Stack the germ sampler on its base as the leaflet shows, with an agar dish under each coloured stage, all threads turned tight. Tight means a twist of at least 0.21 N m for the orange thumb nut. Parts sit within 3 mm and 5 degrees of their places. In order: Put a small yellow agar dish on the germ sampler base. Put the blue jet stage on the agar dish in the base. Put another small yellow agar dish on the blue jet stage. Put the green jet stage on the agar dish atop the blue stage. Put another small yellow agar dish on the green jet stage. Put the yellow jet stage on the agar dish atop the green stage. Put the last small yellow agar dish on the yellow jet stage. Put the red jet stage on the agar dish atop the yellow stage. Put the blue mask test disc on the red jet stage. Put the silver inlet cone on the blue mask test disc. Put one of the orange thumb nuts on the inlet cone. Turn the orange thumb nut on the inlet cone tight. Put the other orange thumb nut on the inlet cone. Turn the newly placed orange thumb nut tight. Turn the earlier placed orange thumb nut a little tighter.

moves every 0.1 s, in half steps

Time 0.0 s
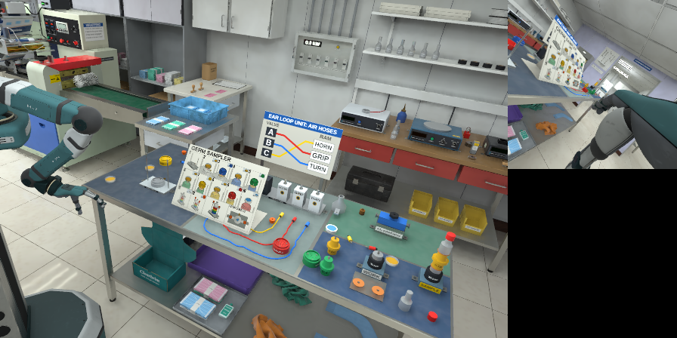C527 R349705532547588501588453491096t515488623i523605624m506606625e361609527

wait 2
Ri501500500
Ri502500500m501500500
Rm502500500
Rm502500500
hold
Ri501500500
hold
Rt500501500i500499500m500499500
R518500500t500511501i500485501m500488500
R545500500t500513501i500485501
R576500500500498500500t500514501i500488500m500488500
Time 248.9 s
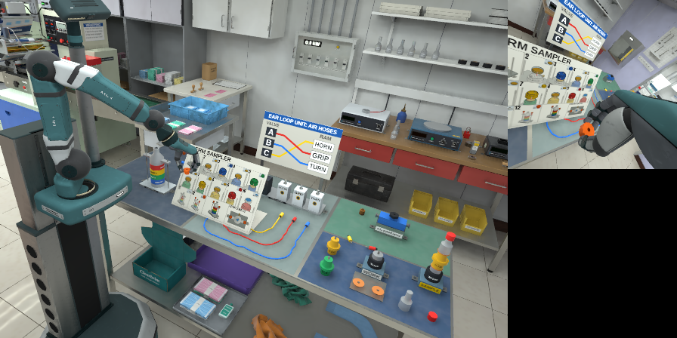C527 R443658543501600500598499521019t515527624i524561626m506561625e339564517

B488500500
hold
B500500504
B501500510
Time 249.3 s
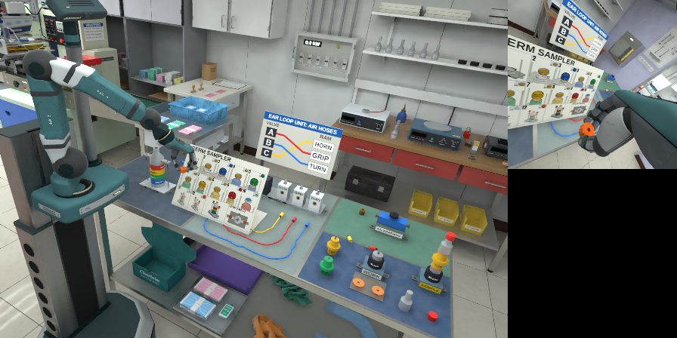C527 R440658545501600500598499521019t515527624i524561626m506561625e337564519

B500500518
B500500525
R499498502 B500500533
B500500540
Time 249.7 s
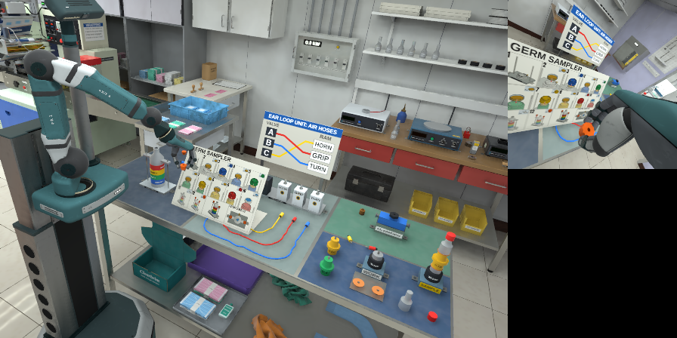C527 R439658552501600500596499527019t515527624i524561626m506561625e337564519

R499500502 B500500546
B500500552
B500500558
B500500564
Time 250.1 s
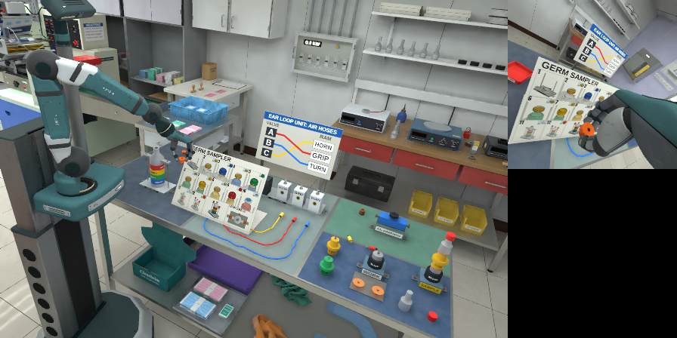C527 R434658568500600500591499541019t515527624i524561626m506561625e338564520

B500500568
B500500573
B500500577
B500500581
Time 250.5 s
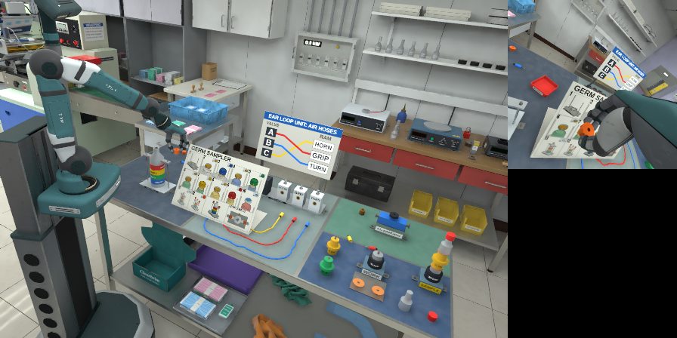C527 R423658589500600500581499559019t515527624i524561626m506561625e340564522

R499500502 B500500583
B500500586
B500500587
B500500589
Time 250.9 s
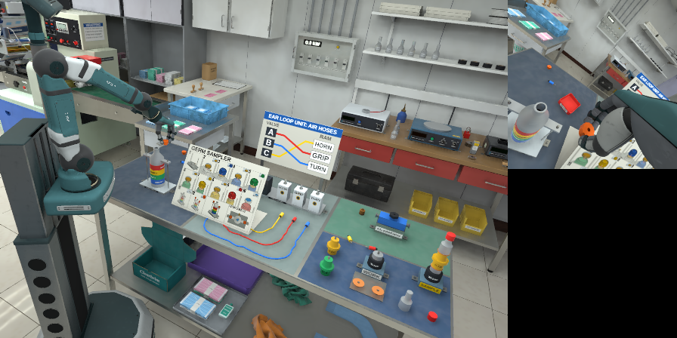C527 R406658610500600501564499577019t515527624i524561626m506561625e341564525

B500500588
B500500588
R500500500500500500500 B500500588
B500500587
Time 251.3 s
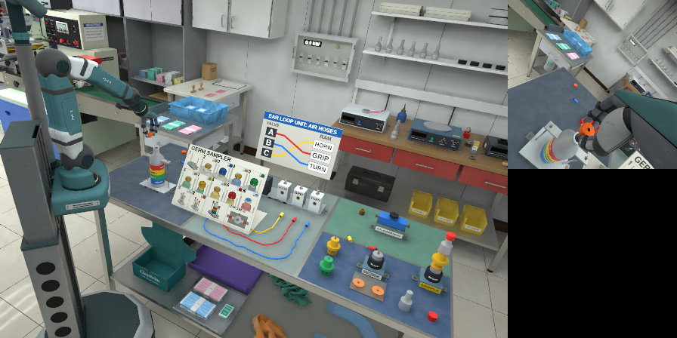C527 R382658626500600501542499591019t515527624i524561626m506561625e341564527

B500500584
B500500581
B500500578
B500500575
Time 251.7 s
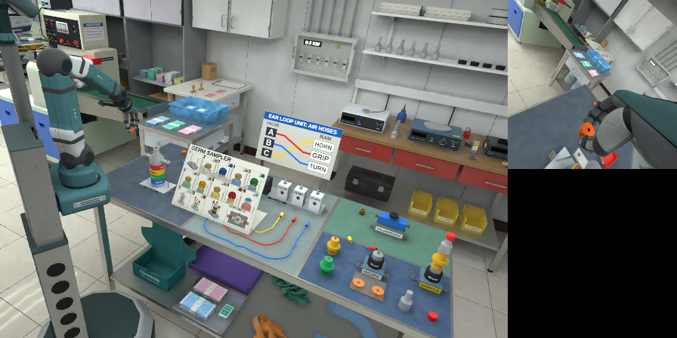C527 R358658635500600500520500598019t515527624i524561626m506561625e341564530

B500500571
B500500565
B500500560
R501500498 B500500554
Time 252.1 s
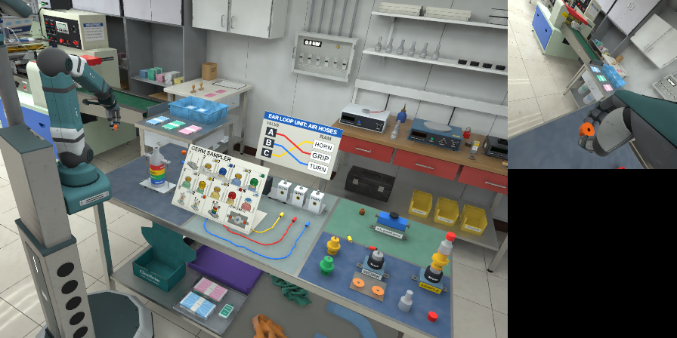C527 R336658639500600500500500600019t515527624i524561626m506561625e340564532

B500500548
B500500541
B500500534
B500500527
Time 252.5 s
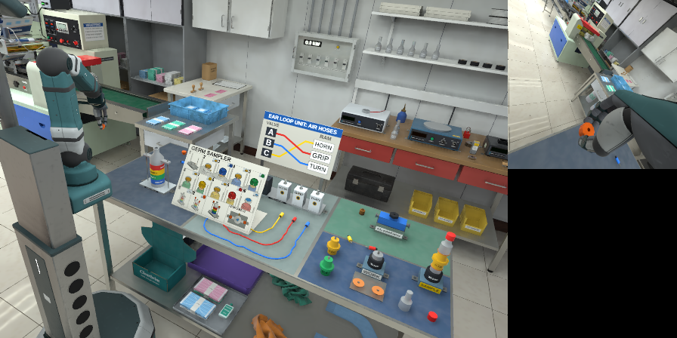C527 R323658638500600501488499599019t515527624i524561626m506561625e339564533

R502498501 B500500521
B500500514
hold
hold
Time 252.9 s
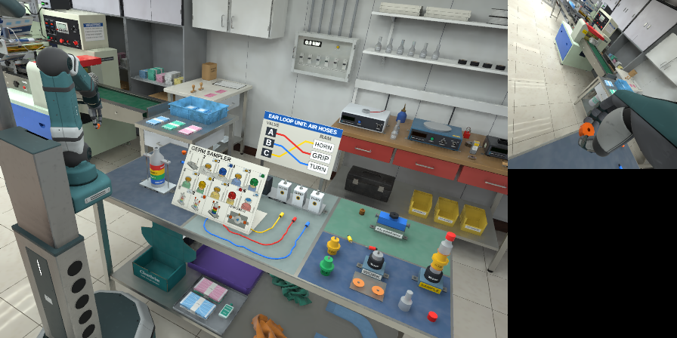C527 R318658638500600501484499599019t515527624i524561626m506561625e339564533

hold
R518490505500506500500 B500500500
R538482508500512500500
R570490513500520500500
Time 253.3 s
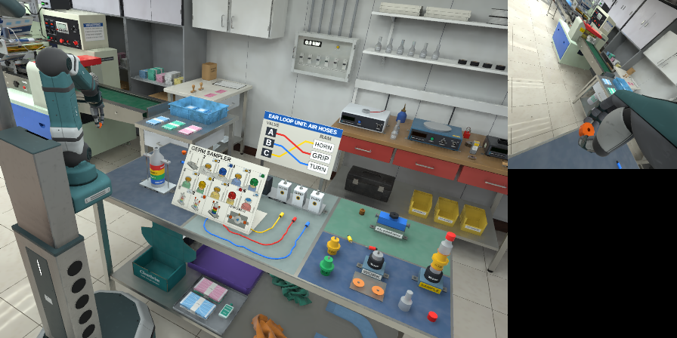C527 R321656639500600501488499599019t515527624i524561626m506561625e339564532

R594504514500526500500
R606512511500528500500
R612512505500530500500
R614512500501530498500
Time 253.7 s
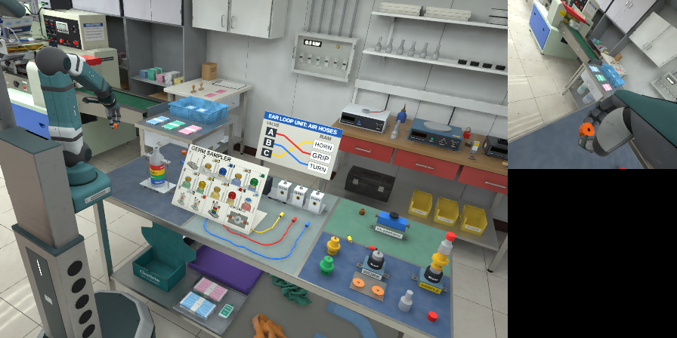C527 R340658641499600500507500600019t515527624i524561626m506561625e337564534

R615512494499530497500
R615512486499530497500
R615512482499530497500
R614512475501530498500
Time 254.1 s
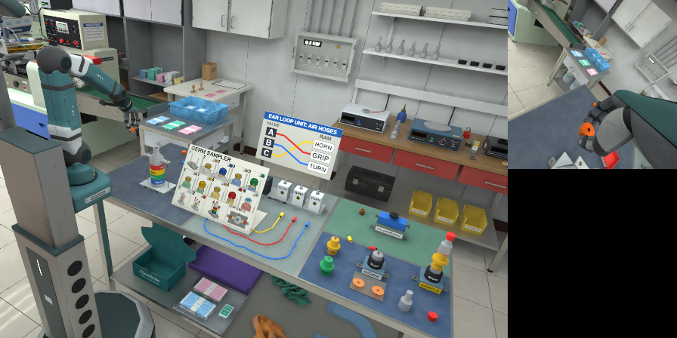C527 R362660639499600500528500596019t515527624i524561626m506561625e337563537

R612512469501530498500
R611512462498530499500
R608512456498530499500
R606512451499530497500
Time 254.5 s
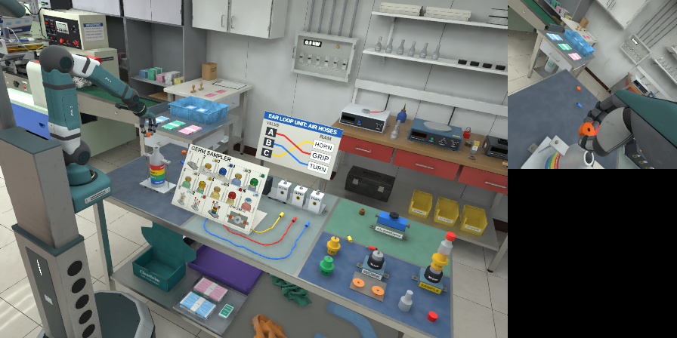C527 R383662633499600500548501588019t515527624i524561626m506561625e338563540

R604514445501530498500
R600518441499530497500
R591526441498526499500
R566546455499518497500
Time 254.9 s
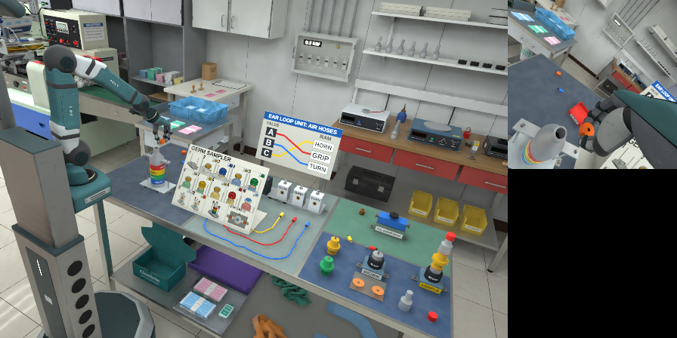C527 R402666623499600500565500576019t515527624i524561626m506561625e340563542

R540568471499512497500
R520570483
R508558493
R503534495
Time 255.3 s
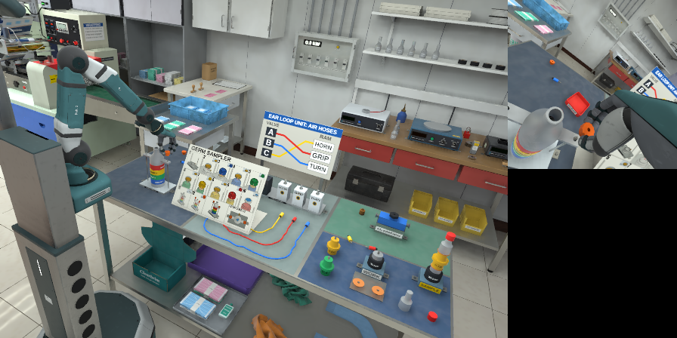C527 R407679619500600500568500573019t515527624i524561626m506561625e347564550

hold
hold
hold
R500510500
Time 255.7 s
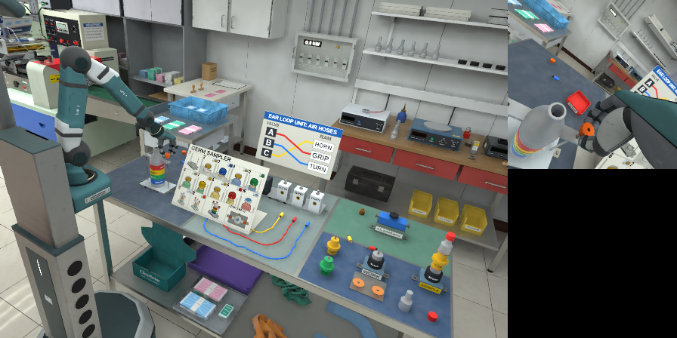C527 R407681619500600500568500573019t515527624i524561626m506561625e348565551

R499520497
R499522497500502500500
R499518497
R500510500
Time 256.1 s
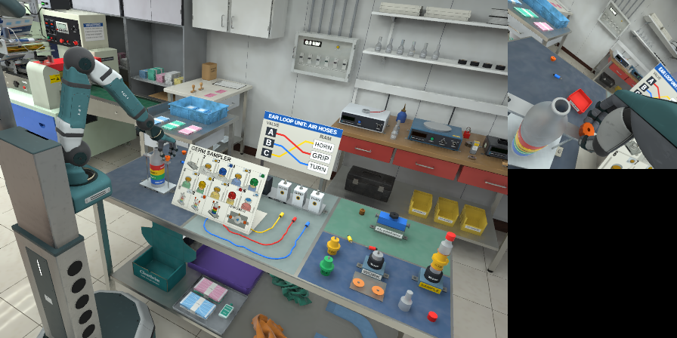C527 R407685618500600500569500572019t515527624i524561626m506561625e350565553

R500504500500500500500
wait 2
Rt501508498i499494498m500498499
Rt501500500i500499500m500499500
Rt500498500i500502500m500502500
Rt500496500i500504500m500504500
Rt500491500i500513500m500514500
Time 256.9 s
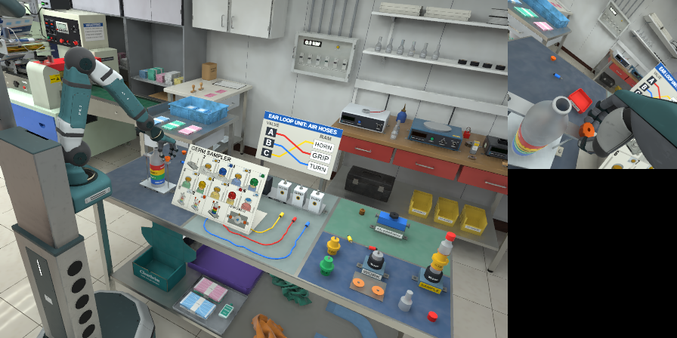C527 R407685618500600500569500572024t515524624i524564626m506563625e350565553

Rm500513500
Rt500497500i500507500m500508500
hold
hold
Rt500501500
